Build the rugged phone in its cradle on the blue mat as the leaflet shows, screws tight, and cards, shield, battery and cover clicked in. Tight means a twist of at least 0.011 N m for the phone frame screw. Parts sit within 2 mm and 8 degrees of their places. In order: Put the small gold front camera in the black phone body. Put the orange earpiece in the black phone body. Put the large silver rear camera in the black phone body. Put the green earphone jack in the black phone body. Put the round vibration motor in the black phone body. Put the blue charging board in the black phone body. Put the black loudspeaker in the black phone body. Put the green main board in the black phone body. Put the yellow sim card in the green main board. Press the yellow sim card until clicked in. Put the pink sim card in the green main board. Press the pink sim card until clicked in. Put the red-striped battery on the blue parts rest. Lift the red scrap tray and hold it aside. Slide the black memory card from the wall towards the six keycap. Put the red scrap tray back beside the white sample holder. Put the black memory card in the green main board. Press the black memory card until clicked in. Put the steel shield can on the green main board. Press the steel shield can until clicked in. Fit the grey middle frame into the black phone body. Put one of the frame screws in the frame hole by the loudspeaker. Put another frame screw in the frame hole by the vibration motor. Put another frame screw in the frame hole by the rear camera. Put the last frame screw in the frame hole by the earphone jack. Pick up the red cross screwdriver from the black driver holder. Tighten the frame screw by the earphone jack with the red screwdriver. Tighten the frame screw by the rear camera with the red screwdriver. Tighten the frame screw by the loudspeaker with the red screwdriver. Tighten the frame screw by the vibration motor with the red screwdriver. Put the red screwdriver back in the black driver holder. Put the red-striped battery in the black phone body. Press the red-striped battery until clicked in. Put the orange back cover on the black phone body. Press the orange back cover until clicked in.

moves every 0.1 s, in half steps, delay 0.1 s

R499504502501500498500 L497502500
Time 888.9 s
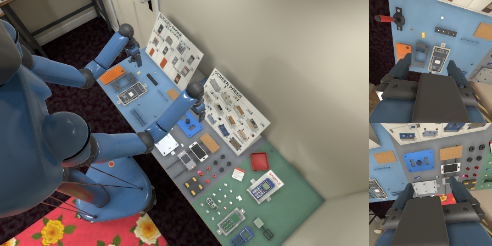C567 R514793390502600502564500423094e451764338 L428809484500600500564500423094e372767422

L496506499
L488502489
L483502475
L480508466
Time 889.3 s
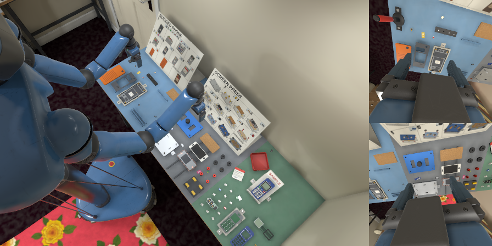C567 R514794391502600502565500424094e450765337 L427810484500600500565500424094e372768421

R500500497 L476516455
L469520445
L461524434
L456526425498502499500
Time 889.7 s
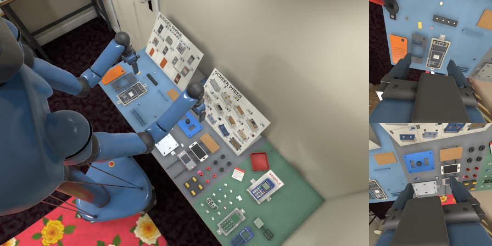C567 R514794391502600502565500424094e450765337 L422813473500600501564501424094e366773413

L454524424
L458522429
L465520440
L473518453
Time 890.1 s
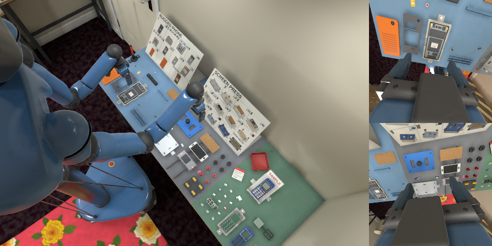C567 R513793390502600502565500424094e450765337 L413817457500600500564500423094e354777399

L482514467
L488510479
L491506488
hold
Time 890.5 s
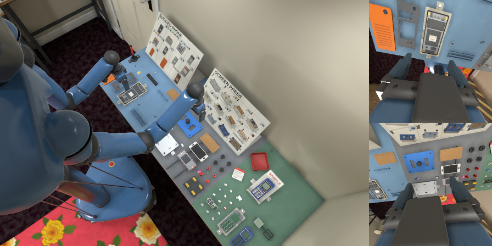C567 R514794391502600502565500424094e450765337 L410820451500600500564500423094e349778393

hold
hold
hold
hold
hold
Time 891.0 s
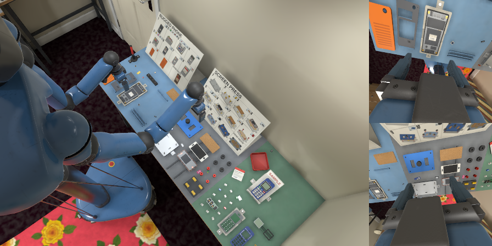C567 R514794390502600502565500424094e450765337 L410820450500600500564500423094e348778392

L496502499
hold
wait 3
L494504498
L492504497
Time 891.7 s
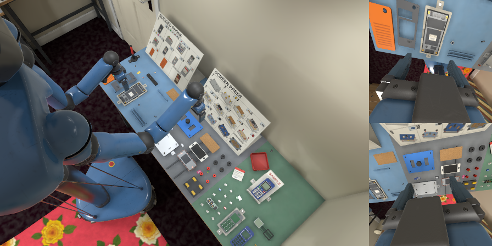C567 R514794390502600502564500424094e450765337 L410820451500600500564500423094e348778392

L492504497
hold
hold
hold
B501503501
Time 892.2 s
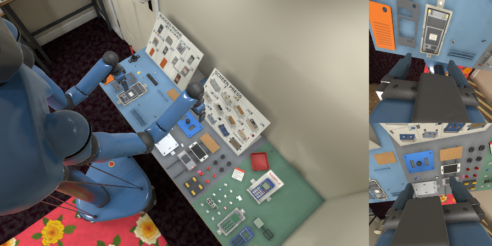C567 R514794390502600502564500424094e450765337 L409820450500600500564500423094e348778392

B505512500
B510524498
B517536494
B523546492
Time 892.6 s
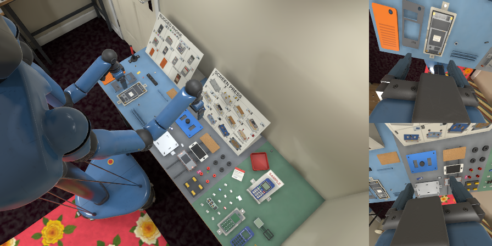C567 R511794395502600503565501424094e448765342 L407819456500600501564500423094e345778396

B527552491
B528555492
B527554492
B524551493
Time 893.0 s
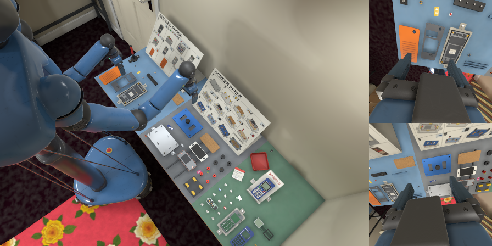C567 R505794420502600502563500422094e441765364 L402820482500600500562499422094e340778420

B520545494
B515536495
B510525496
B505513498
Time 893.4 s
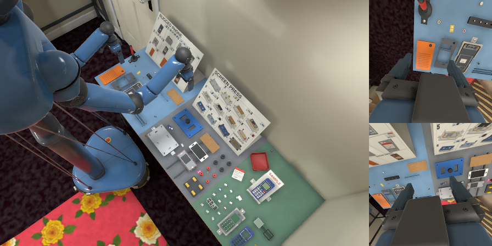C567 R501794437503600502561500421094e436765384 L399820501500600499561499420094e335778443

L501500491
hold
hold
hold
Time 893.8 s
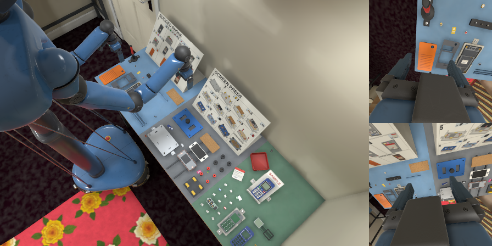C567 R501794437502600502561500421094e435765387 L399820501500600500560500420094e335778446

hold
hold
hold
hold
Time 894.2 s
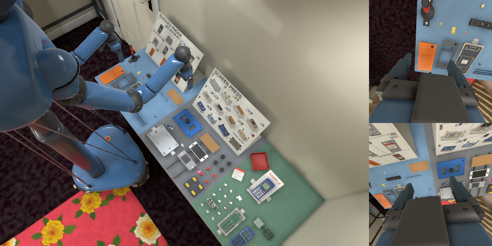C567 R500794438502600502561500421094e435765387 L399820502500600500560500420094e335778446

hold
hold
R498504496501500498500
R496516499e529492522 L496514499e538512533
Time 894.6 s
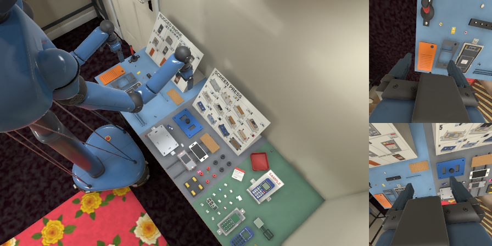C567 R500794437502600502561500421094e435765387 L399820502500600500560500420094e335778446

R496532502e532508524 L496534499e538530533
R497546501e532516524 L497548501e537538532
R500554500e529516522 L498554499e535536531
R499548497e530514523 L498548496e535536531
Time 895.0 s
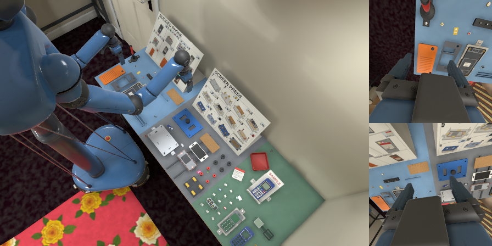C567 R500802438503600502561500421094e434771387 L399828502500600500560500420094e335784446

R498538496e532514524 L498540496e537536532
R498538496e532514524 L498540499e537536532
R497540498e530514523 L498542499e537536532
R496534499e532514524 L497536498e537536532
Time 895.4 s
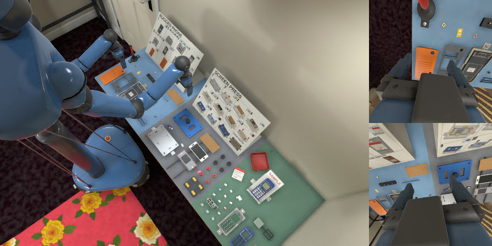C567 R500812437503600502561500421094e434780386 L399837502500600500560500420094e335793446

R497520501e534504525 L497522498e537528532
R498506499
hold
L497502498
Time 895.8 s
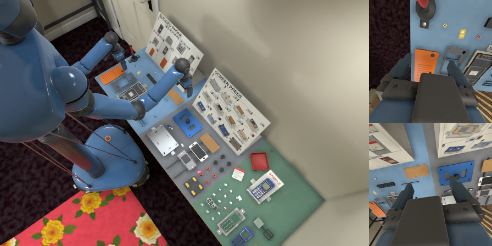C567 R500815438503600502561500421094e435786387 L399841502500600500560500420094e335800446

hold
hold
L500504500500490500460
L506506502500478500460
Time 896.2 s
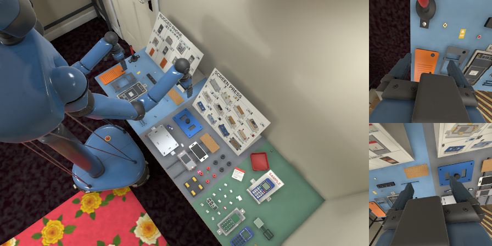C567 R500815437503600502561500421094e435786387 L399841502500600500561500421094e335800446

L513506502500462500460
L521506502500450500460
L530510506500446500460
L538512508500446500460
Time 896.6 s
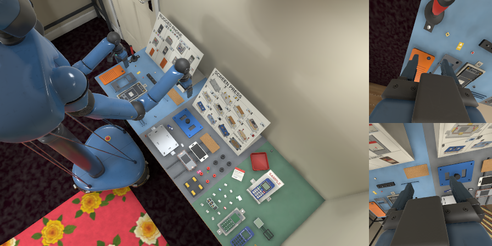C567 R500815437503600502561500421094e435786387 L403842503500600500583500444054e337799448

L544514510500446500460
L547516512500446500500
L545516511501446498500
L539514509501446498500
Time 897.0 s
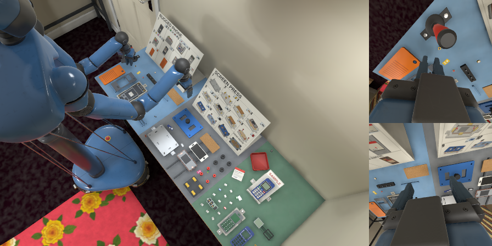C567 R500815438503600502561500421094e435786387 L413845506500600500598500483014e345798453

L527516506500452500500
L518516502500462500500
L507514500501478498500
L499512497501492498500
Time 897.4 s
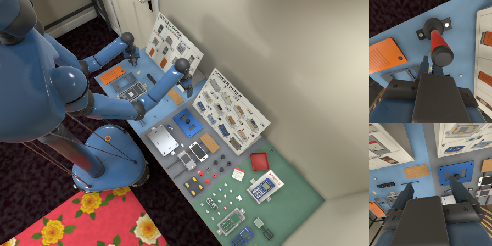C567 R500815437503600502561500421094e435786387 L419848507500600500599500515014e350797457

L497506498500498500500
L497502498
hold
hold
hold
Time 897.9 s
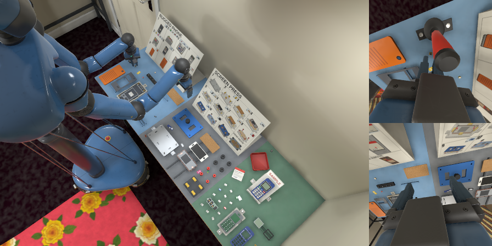C567 R500815437503600502561500421094e435786387 L420849507500600500598500517014e350797457

hold
hold
L498500499
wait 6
L498508496
L498516496500502500500
L495528497500504500500
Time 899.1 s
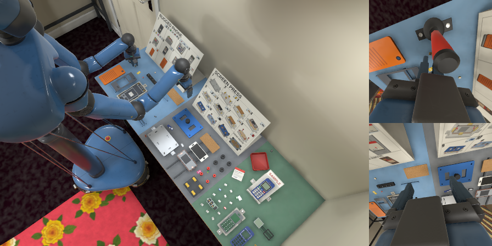C567 R500815437503600502561500421094e435786387 L420850507500600500599500517014e350797457

L495534497
L495530497
L497520498
hold
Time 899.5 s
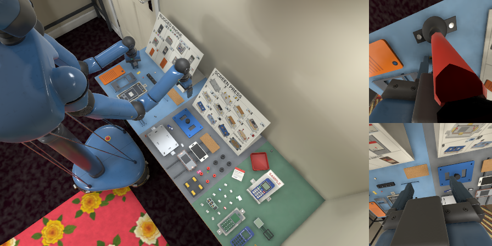C567 R500815437503600502561500421094e435786387 L419856507500600500599500515014e350797456

hold
hold
L498498499
hold
hold
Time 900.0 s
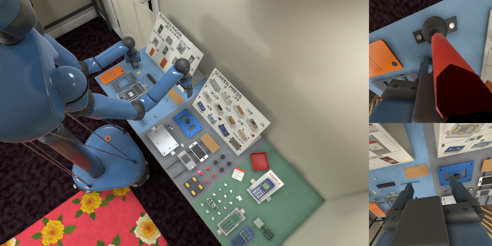C567 R500815437503600502561500421094e435786387 L419856507500600500599500515014e350797456

hold
L497500498501500498494
hold
hold
hold
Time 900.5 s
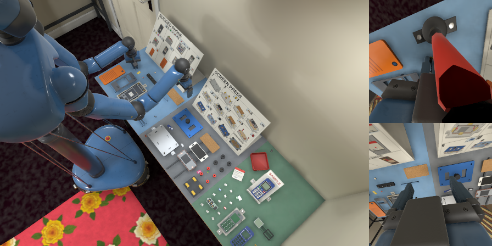C567 R500815437503600502561500421094e435786387 L419856507500600500599500515007e349797456

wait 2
L498486496500502500500
L498470492500506500500
L502460475500522500500
L506460456500538500500
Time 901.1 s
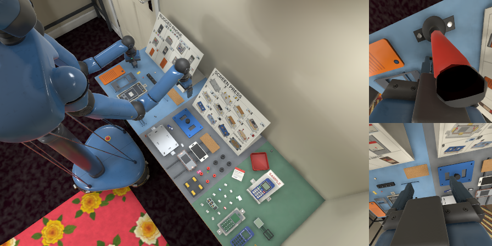C567 R500815438503600502561500421094e435786387 L419853507500600500599500513008e349797456

L512470431500550500500
L516484412500556500500
L515494402500558500500
L516500400500560500500
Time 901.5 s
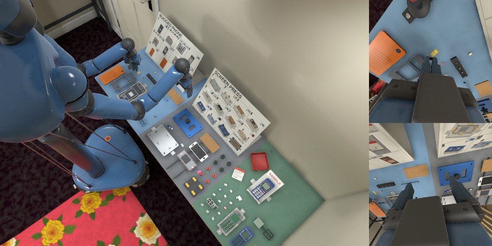C567 R500815437503600502561500421094e435786387 L422846493500600500598500478008e347798451

L515506406499560502500
L513512415499558502500
L510520435498552499500
L507526454498544499500
